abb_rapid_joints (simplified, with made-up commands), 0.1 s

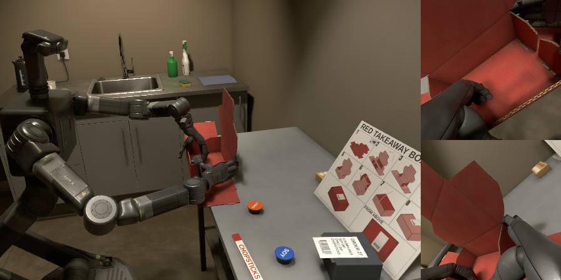R joints 54 34 -51 70 141 -31 2, 632 -88 925, -4 100 -5, 100 4 -2, 96, tips 24 -35 107, 21 128 108, 4 129 110, -13 130 105, -31 124 84. L joints 77 18 -65 80 56 -92 56, 556 41 881, -32 -7 -95, -95 1 32, 79, tips 15 3 124, 21 -91 126, 4 -92 124, -12 -95 122, -28 -96 107. Torso joints 239. Base. Camera 475 -1257 1530, 11 91 -40, 99 -14 -3
T_ROB_R: MoveAbsJ [54.0,34.3,-51.4,69.5,141.5,-31.5,1.7], v10, fine, tool0;
T_ROB_R: g_MoveTo 96.0;
T_ROB_R: Set_thumb [24.4,-34.8,107.4];
T_ROB_R: Set_index [21.1,128.2,108.2];
T_ROB_R: Set_middle [3.6,129.3,109.6];
T_ROB_R: Set_ring [-12.8,129.7,105.5];
T_ROB_R: Set_little [-30.5,124.0,84.4];
T_ROB_L: MoveAbsJ [77.3,17.6,-65.3,80.3,56.1,-91.7,55.9], v10, fine, tool0;
T_ROB_L: g_MoveTo 79.1;
T_ROB_L: Set_thumb [15.4,2.8,124.3];
T_ROB_L: Set_index [20.8,-90.6,125.7];
T_ROB_L: Set_middle [3.7,-92.0,124.1];
T_ROB_L: Set_ring [-12.5,-95.2,121.5];
T_ROB_L: Set_little [-27.5,-96.0,106.6];
Set_torso [238.7];
Set_base [0.0,0.0,0.0];

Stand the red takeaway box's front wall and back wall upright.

T_ROB_R: MoveAbsJ [52.9,32.3,-48.9,67.1,140.1,-33.1,-0.2], v100, fine, tool0;
T_ROB_R: g_MoveTo 95.8;
T_ROB_R: Set_thumb [7.9,-37.2,105.1];
T_ROB_R: Set_index [22.3,127.7,108.6];
T_ROB_R: Set_middle [3.7,130.1,109.0];
T_ROB_R: Set_ring [-12.9,129.6,105.5];
T_ROB_R: Set_little [-30.6,124.0,84.3];
T_ROB_L: MoveAbsJ [77.0,16.7,-65.5,77.3,56.7,-91.0,54.3], v150, fine, tool0;
T_ROB_L: g_MoveTo 87.8;
T_ROB_L: Set_thumb [15.3,2.8,124.3];
T_ROB_L: Set_index [21.8,-100.6,124.7];
T_ROB_L: Set_middle [4.7,-100.1,126.1];
T_ROB_L: Set_ring [-12.6,-98.9,121.1];
T_ROB_L: Set_little [-27.5,-98.0,105.6];
Set_base [0.1,0.0,0.0];
